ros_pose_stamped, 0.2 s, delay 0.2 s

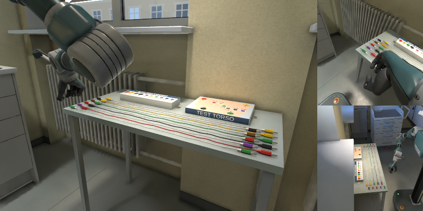R 298 4 97, -16 35 -92, 91 42 0, 9, tips 17 30 107, 18 65 108, 6 43 75, -10 40 66, -21 39 60. Base. Camera -146 -737 338, 80 51 -32, 54 -84 1
pose: {position: {x: 0.2985, y: 0.0036, z: 0.0969}, orientation: {x: -0.526, y: -0.827, z: -0.107, w: 0.165}}
gripper: {position: 0.0093}
thumb: {thumb_x: 0.0173, thumb_y: 0.0297, thumb_z: 0.1066}
index: {index_x: 0.0175, index_y: 0.0646, index_z: 0.1076}
middle: {middle_x: 0.0062, middle_y: 0.0434, middle_z: 0.0748}
ring: {ring_x: -0.0099, ring_y: 0.0404, ring_z: 0.0659}
little: {little_x: -0.0213, little_y: 0.0391, little_z: 0.0598}
base: {forward: 0.0000, left: 0.0000, turn_left: 0.000}

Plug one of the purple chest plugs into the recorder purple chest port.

pose: {position: {x: 0.2981, y: 0.0032, z: 0.0971}, orientation: {x: -0.526, y: -0.827, z: -0.107, w: 0.165}}
gripper: {position: 0.0096}
thumb: {thumb_x: 0.0174, thumb_y: 0.0293, thumb_z: 0.1065}
index: {index_x: 0.0171, index_y: 0.0647, index_z: 0.1076}
middle: {middle_x: 0.0061, middle_y: 0.0438, middle_z: 0.0740}
ring: {ring_x: -0.0098, ring_y: 0.0410, ring_z: 0.0660}
little: {little_x: -0.0210, little_y: 0.0391, little_z: 0.0599}
base: {forward: 0.0753, left: 0.0453, turn_left: 0.044}
